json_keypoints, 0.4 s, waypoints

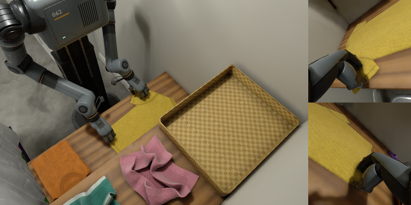R 360 -111 802, 0 0 -100, 100 8 0, 38, tips 17 20 123, 26 74 124, 6 74 125, -15 74 121. L 267 160 798, -1 0 -100, -90 -43 1, 37, tips 17 -20 124, 26 -74 125, 6 -74 124, -15 -74 121. Base. Camera 875 -259 2010, -37 33 -87, 64 77 2
{"right": {"points": [359.8, -111.4, 922.4, 330.8, -113.9, 802.4, 388.7, -109.0, 802.4], "thumb": [16.8, 19.8, 123.4], "index": [26.0, 74.4, 124.4], "middle": [5.6, 74.5, 124.6], "ring": [-15.0, 74.3, 121.1]}, "left": {"points": [268.2, 160.3, 917.7, 241.0, 147.7, 798.0, 292.9, 172.4, 797.4], "thumb": [17.1, -19.8, 123.7], "index": [26.0, -73.8, 124.8], "middle": [5.6, -73.7, 124.3], "ring": [-15.0, -74.5, 121.0]}, "base": [0.0, 0.0, 0.000]}

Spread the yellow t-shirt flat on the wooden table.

{"right": {"points": [360.2, -111.5, 920.2, 331.2, -113.9, 800.2, 389.1, -109.1, 800.2], "thumb": [17.0, 19.9, 123.9], "index": [26.0, 74.6, 124.4], "middle": [5.6, 74.7, 124.4], "ring": [-15.3, 73.9, 121.1]}, "left": {"points": [268.3, 160.4, 915.5, 240.7, 147.7, 795.9, 293.0, 172.5, 795.2], "thumb": [16.1, -19.7, 123.7], "index": [25.8, -74.1, 124.9], "middle": [5.6, -73.8, 124.4], "ring": [-15.3, -74.6, 121.0]}}
